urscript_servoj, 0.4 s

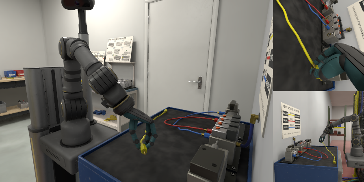R joints 21 1 4 114 41 47 -99, 470 -36 79, 20 -17 -96, 59 80 -2, 9, tips 13 26 104, 17 47 106, 4 49 105. Torso joints 540. Base. Camera 703 -377 324, -59 78 -20, 80 60 0
servoj([0.3579, 0.0092, 0.0635, 1.9844, 0.7205, 0.8221, -1.7362])
rq_move(226)
set_thumb([0.013, 0.026, 0.104])
set_index([0.017, 0.047, 0.106])
set_middle([0.004, 0.049, 0.105])
set_torso([0.540])
set_base([0.000, 0.000, 0.0000])

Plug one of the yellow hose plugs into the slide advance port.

servoj([0.3299, 0.3263, 0.1202, 1.6359, 0.7448, 1.1096, -2.0749])
rq_move(255)
set_thumb([0.015, 0.039, 0.100])
set_index([0.017, 0.038, 0.102])
set_middle([0.004, 0.045, 0.103])
set_base([0.000, 0.000, 0.0001])
